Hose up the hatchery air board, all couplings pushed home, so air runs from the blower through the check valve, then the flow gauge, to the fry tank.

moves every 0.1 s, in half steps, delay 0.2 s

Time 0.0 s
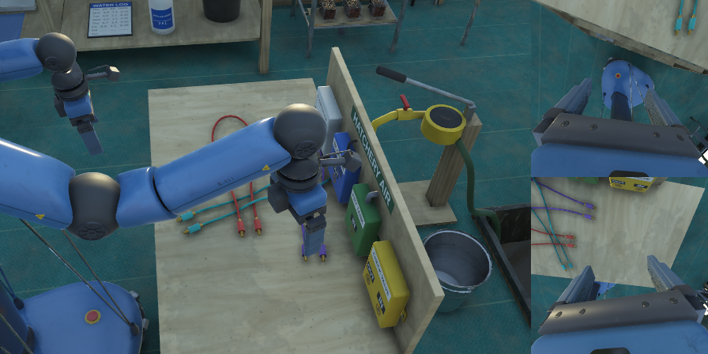C549 R522692387506600502546499411094e445661373 L414725473513599502530498405094e327671463

hold
B502504502
B506513509
B513525518
B518537526
B523547531
B525553535
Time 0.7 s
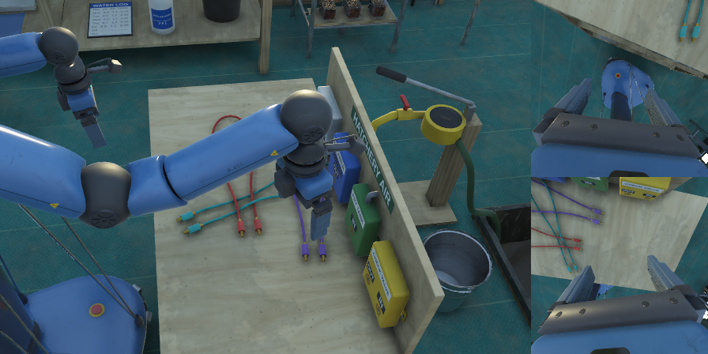C549 R526691398507600503550499413094e449661381 L416724480514599503534498406094e329671467

B526555537
B524553536
B522548533
B519540528
B515530522
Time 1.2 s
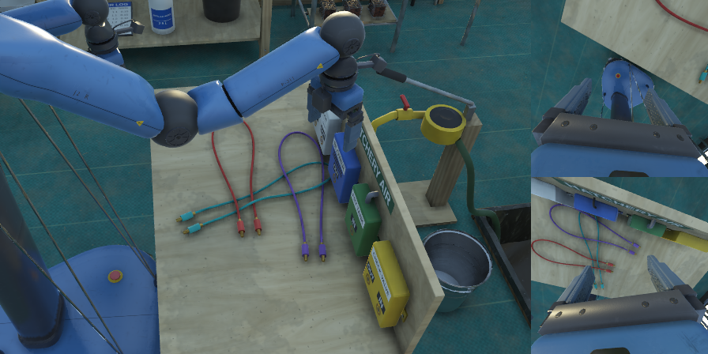C549 R544692452506600503561498421094e467661420 L423725518512599503546497411094e338671490

B509518514
hold
hold
hold
hold
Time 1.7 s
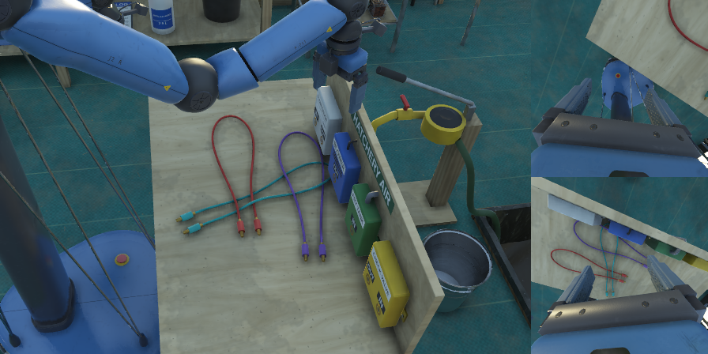C549 R548692474506600502565498424094e475661442 L423725533512599504551497414094e340671502

hold
hold
hold
hold
hold
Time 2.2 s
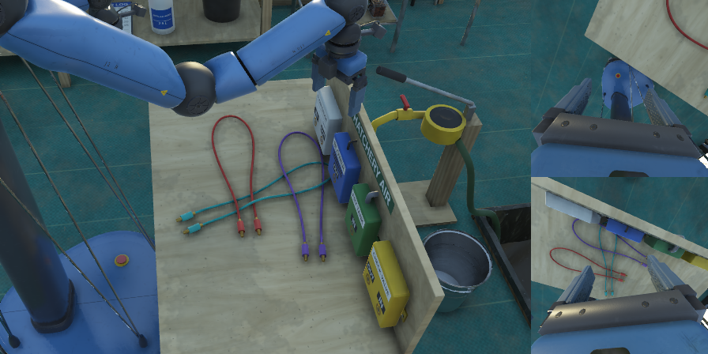C549 R547692472506600503565499424094e475661441 L423725531512599505551498414094e340671501

hold
R497506489500496498493
R496518484500490494486
R495534472497480489500
R492544459491474485479
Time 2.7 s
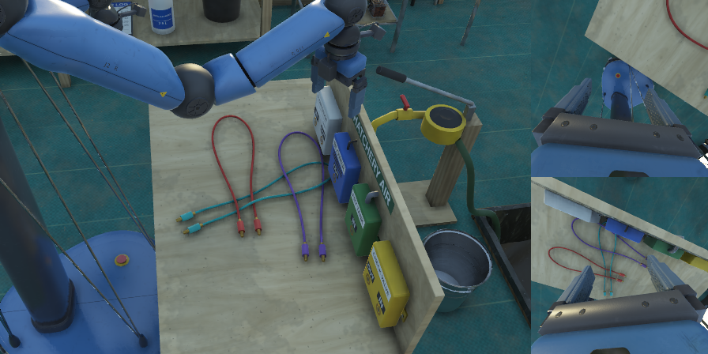C549 R547693470507600504567498426094e474662441 L423725531512599505551498414094e340671501

R490548450487472484500
R489548446483472485493
R488548448480472489500
R490546450475474492494
R489544452472476495500
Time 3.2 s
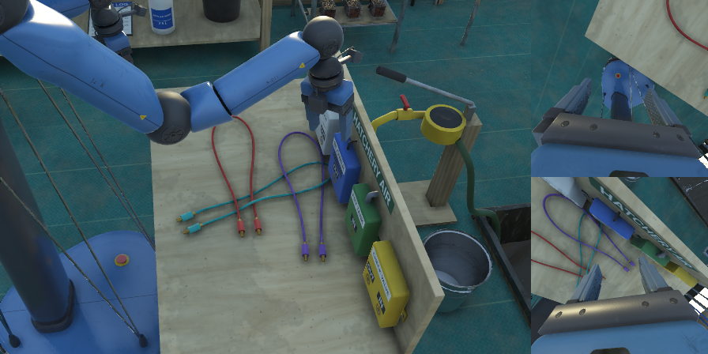C549 R544705458520598496582481446066e464673434 L423725531512599505551498414094e340671501

R489544454471478501493
R486542455472478505500
R486540455473480510493
R486538455472482514500
R486536455473482518493
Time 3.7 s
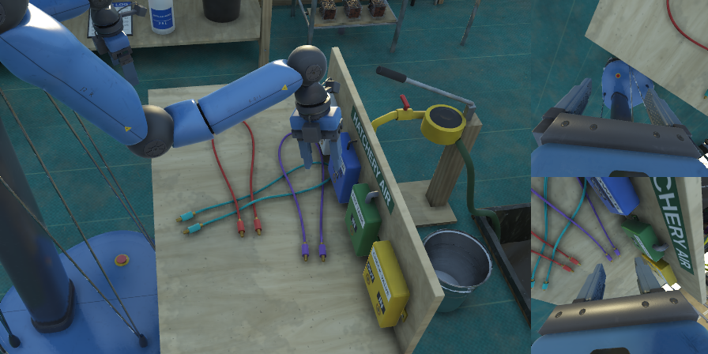C549 R541717445523594476592471472046e455679431 L423725531512599505551498414094e340671501

R485536459476484521500
R485536461480484524493
R484532463481486526500
R486528466485488527493
R490522475490492522500
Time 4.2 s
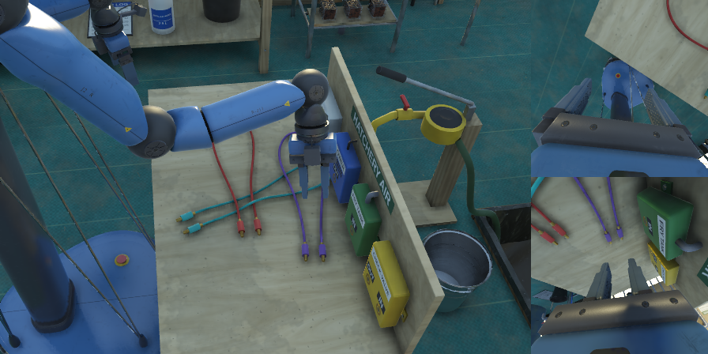C549 R538727435512591459598483492032e456679431 L423725531512599505551498414094e340671501

R494514484494496515500
R496506493
hold
R500500502500498500500
hold
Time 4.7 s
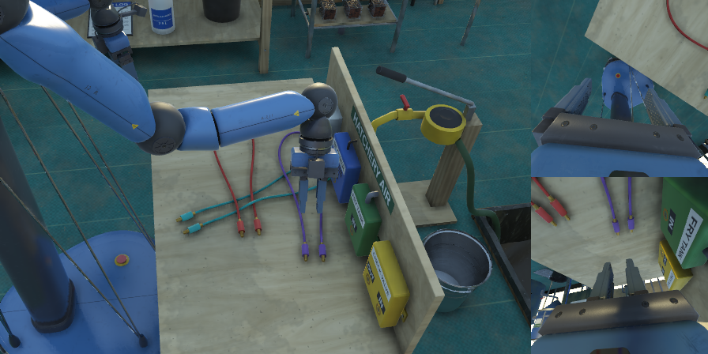C549 R535732429499588452600500499025e460677431 L423725531512599505551498414094e340671501

R500498500
hold
R500502500
R500510500e500508500 L500508500e500508500
R500522500e500524500 L500524500e500524500
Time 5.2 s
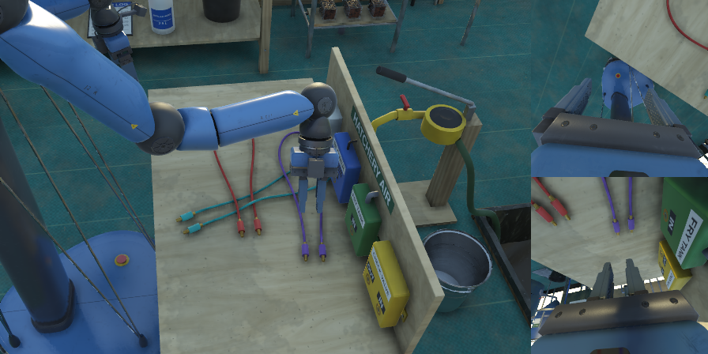C549 R535732429500588452600500500025e460677431 L423725531512599505551498414094e340671501

R500536500e500538500 L500538500e500538500
R500548500e500542500 L500548500e500542500
R500550500e500542500 L500550500e500540500
R500544500e500540500 L500544500e500540500
R500540500e500540500 L500540500e500540500
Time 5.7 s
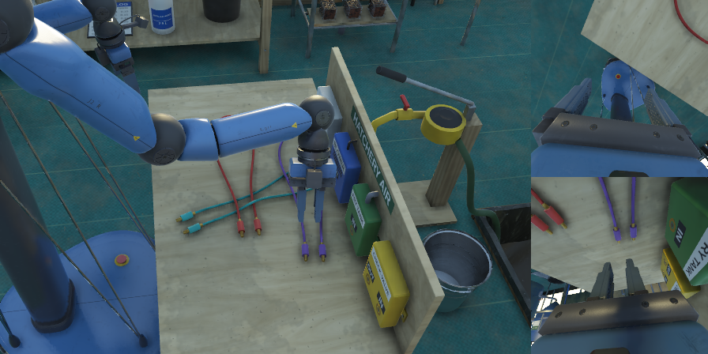C549 R535740429500588452600500500025e460684431 L423733531512599505551498414094e340678501

R500538500e500540500 L498536500e500540500
R500538500e500540500 L498538500e500540500
R500532500e500540500 L500534500e500540500
R500520500e500536500 L500520500e502536500
L500506500
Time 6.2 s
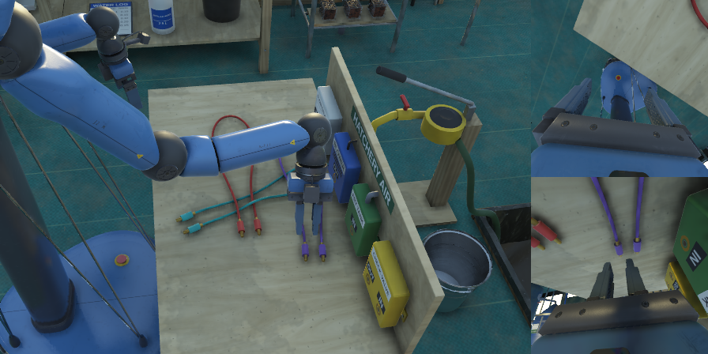C549 R535752429500588452600500500025e460695431 L423745531512599505551498414094e340689501

hold
hold
hold
hold
R501514496
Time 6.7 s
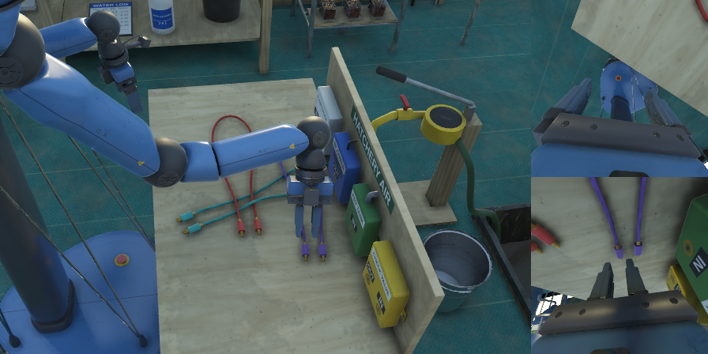C549 R535754429500588452600500500025e460699431 L423747531512599505551498414094e340694501

R500530492
R500544490
R502550490
R501538494
R500522498
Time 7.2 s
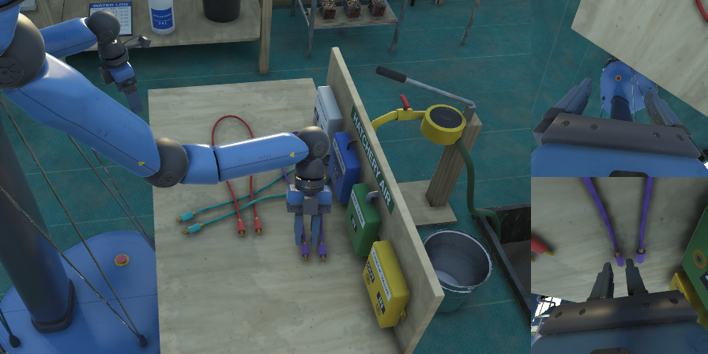C549 R535762427500588452600500500025e460699431 L423747531512599505551498414094e340694501

hold
R498502501
R498502501500500500475
hold
hold
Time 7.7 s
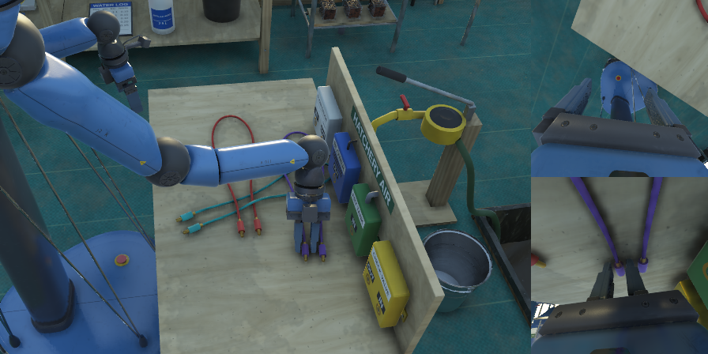C549 R535766427500588452600500500025e461699431 L423747531512599505551498414094e340694501

R500502500
hold
hold
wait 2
R500486500
R499468504500496498500
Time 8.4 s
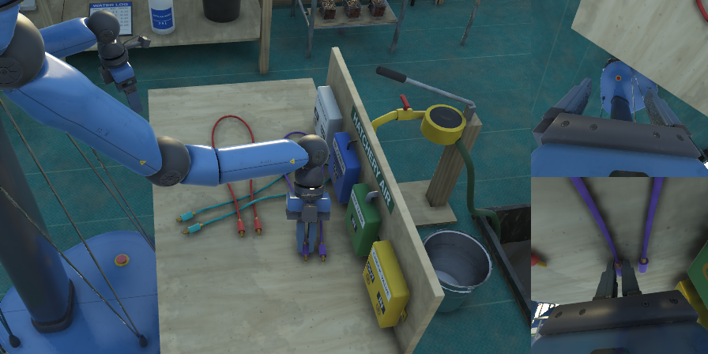C549 R535766427500588452600500500013e461698431 L423747531513599505551498414094e340694501

R500454527499480496500
R499450555500462494500
R499466578500450492500
R500486591502442492500
R502498597504436493500
